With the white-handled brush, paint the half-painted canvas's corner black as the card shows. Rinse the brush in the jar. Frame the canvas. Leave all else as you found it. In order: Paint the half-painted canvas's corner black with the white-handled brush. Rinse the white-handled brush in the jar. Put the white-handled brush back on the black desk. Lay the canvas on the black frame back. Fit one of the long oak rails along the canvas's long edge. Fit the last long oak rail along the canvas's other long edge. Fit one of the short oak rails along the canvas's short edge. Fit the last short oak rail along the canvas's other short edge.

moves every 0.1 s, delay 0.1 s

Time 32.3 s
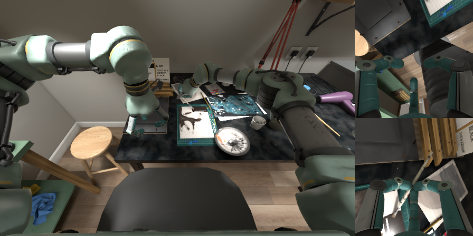C548 R502615399455581537558495581004t500486632i507504633m493505632e572552323 L473584317500600500600500500046t500531633i527485633m473485632e403530312 E500547

R533499499
R536499500
R538499500
R537497499
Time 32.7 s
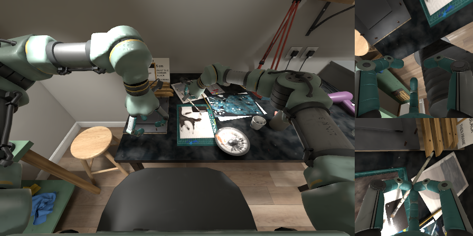C548 R512615398455581537558495581004t500486632i507504633m493505632e580551320 L473584318500600500600500500046t500531633i527485633m473485632e403530312 E500547

R526488499
R513476497
R506463490
R506457480
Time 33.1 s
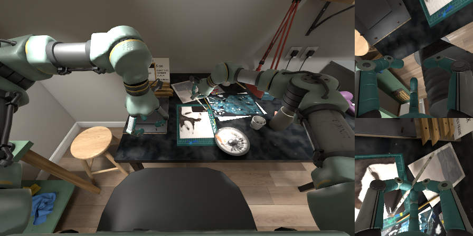C548 R522612398454581537558496581004t500486632i507504632m493504632e587550318 L473584318500600500600500500046t500531633i527485633m473485632e403530312 E500547

R512459467
R516467455
R519474449
R520476447
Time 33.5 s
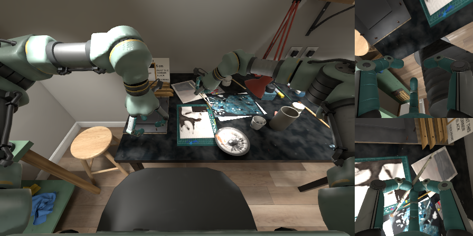C548 R526599388455581537558495581004t500486632i507504632m493504632e597540312 L473584317500600500600500500046t500531633i527485633m473485632e403530312 E500547

R520477447
R519476446e534482468
R519476446
R519476446
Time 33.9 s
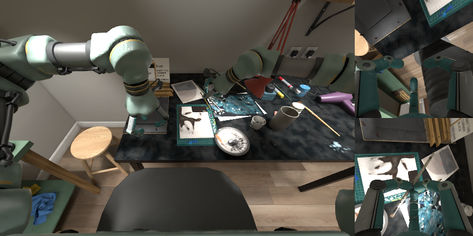C548 R533590370455581537558495581004t500486632i507504632m493504632e611534300 L473584318500600500600500500046t500531633i527485633m473485632e403530312 E500547

R519477447
R518477449
R515480456
R511484466
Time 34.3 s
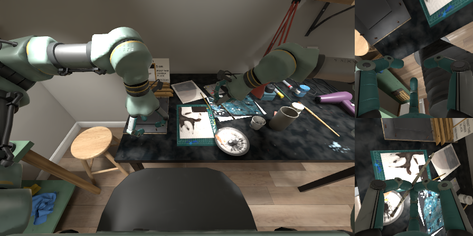C548 R540583351455581537558495581004t500486632i507504632m493504632e623530287 L473584318500600500600500500046t500531633i527485633m473485632e403530312 E500547

R506491480
hold
hold
hold
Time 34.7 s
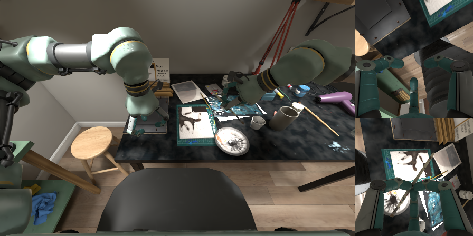C548 R543579343455581537558495581004t500486632i507504632m493504632e627530280 L473584318500600500600500500046t500531633i527485633m473485632e403530313 E500547

R499498499
R499500499
R499509499
R499521500
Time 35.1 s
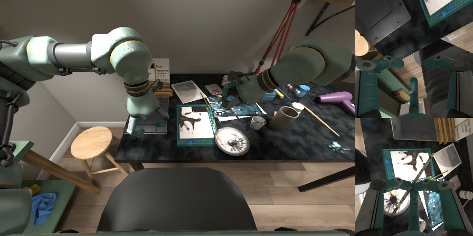C548 R543579343455581537558496581004t500486632i507504632m493504632e627530280 L473584318500600500600500500046t500531633i527485633m473485632e403530312 E500547

R500538500501499500500
R500550501e501522507
R500558501502499501500e500525508
R500558501502499501500
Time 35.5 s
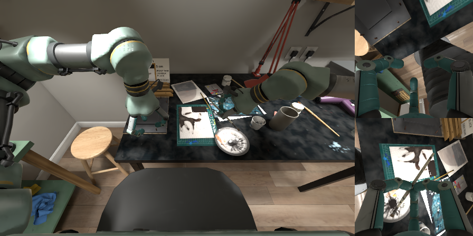C548 R543593343454581537557495582004t500486632i507504632m493504632e628535281 L473584318500600500600500500046t500531633i527485633m473485632e403530312 E500547

R499555500502498501500
R499548500
R498534501
R498519501
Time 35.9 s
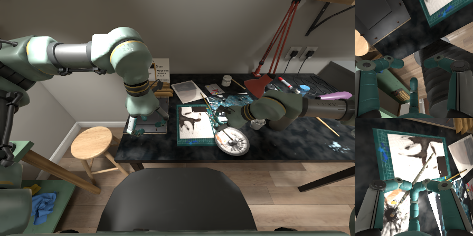C548 R543613344453580538556494583003t500486632i507505632m493504632e627545284 L473584318500600500600500500046t500531633i527485633m473485632e403530312 E500547

R498507500
hold
hold
hold
R499487499
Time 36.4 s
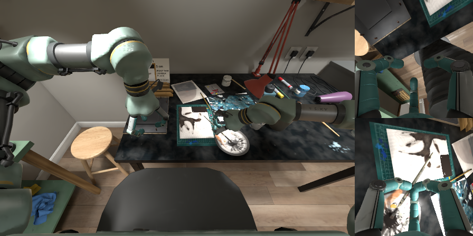C548 R543617344453579538556494583003t500487632i507505632m493505632e627548285 L473584318500600500600500500046t500531633i527485633m473485632e403530312 E500547

R497478503
R491475519
R484481537
R478490551e468491538
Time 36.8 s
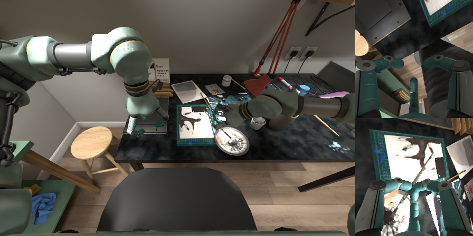C548 R541610348453579538556494583003t500487632i507505632m493505632e626545286 L473584318500600500600500500046t500531633i527485633m473485632e403530313 E500547

R476496557e462494541
R476498558
R476498558
R476498557501501501500
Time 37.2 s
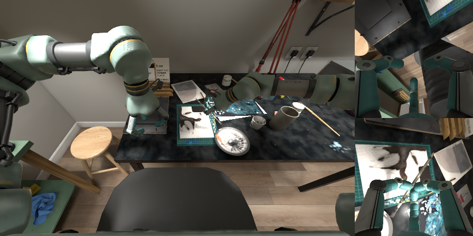C548 R533608368453580537556494583003t500487632i507505632m493505632e614542299 L473584318500600500600500500046t500531633i527485633m473485632e403530312 E500547

R476499557
R476499557
R477501555
R483509540
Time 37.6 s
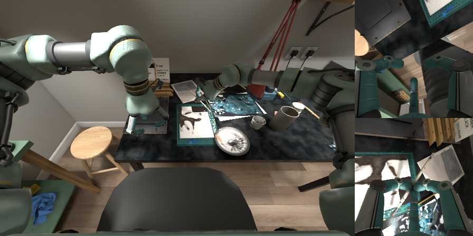C548 R525609389452579538556495583003t500487632i507505632m493505632e599545312 L473584318500600500600500500046t500531633i527485633m473485632e403530312 E500547

R491517522
R496517508
R498511503
R498505501
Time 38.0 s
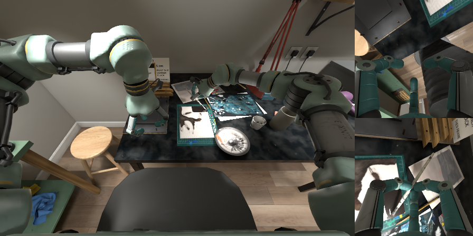C548 R521614398452579538556495582003t500487632i507505632m493505632e588551317 L473584317500600500600500500046t500531633i527485633m473485632e403530312 E500547

R497501499
R489500498
R479499497
R469498497
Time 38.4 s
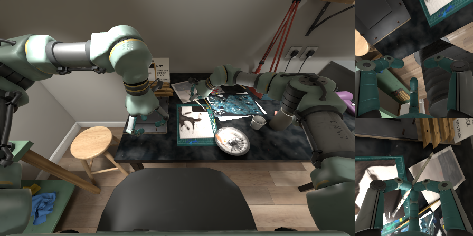C548 R519615398452579538557494582003t500487632i507505632m493505632e587553318 L473584318500600500600500500046t500531633i527485633m473485632e403530312 E500547

R465498497
R465498497
R467498496
R477498497
